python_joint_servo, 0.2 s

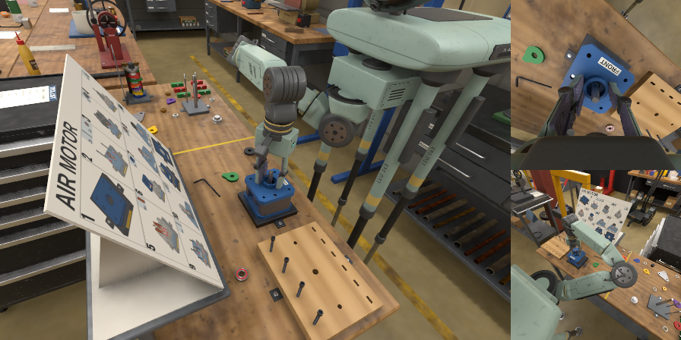R joints 57 111 -62 131 -56 96 48, 520 88 82, 0 0 -100, -54 84 0, 41. Torso joints 613. Base. Camera 812 504 524, -39 -66 -64, -89 46 7
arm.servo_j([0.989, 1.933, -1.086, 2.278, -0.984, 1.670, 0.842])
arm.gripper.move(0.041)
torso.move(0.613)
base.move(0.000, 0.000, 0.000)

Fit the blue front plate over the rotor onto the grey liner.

arm.servo_j([0.990, 1.934, -1.089, 2.280, -0.985, 1.666, 0.849])
arm.gripper.move(0.056)
